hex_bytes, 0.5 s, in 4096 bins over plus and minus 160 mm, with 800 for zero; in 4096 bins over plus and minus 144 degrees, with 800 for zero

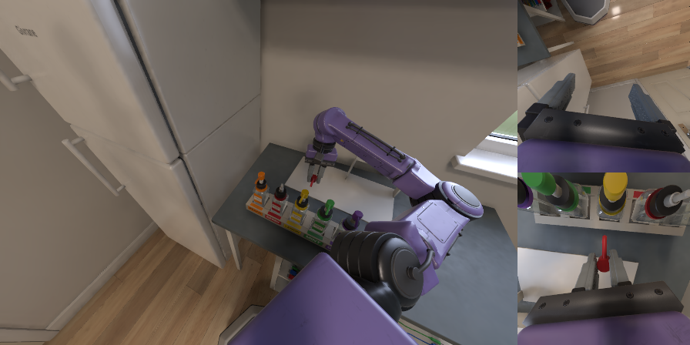R 203 474 427, -4 98 -19, -97 0 25, 23. L -399 120 26, 0 100 0, -79 0 -61, 94. Base. Head -38 46. Camera 653, 0 72 69, 100 0 0

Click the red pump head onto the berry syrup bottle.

ACCC0E73980B8047C6FF5800800800800800800000800800800800800
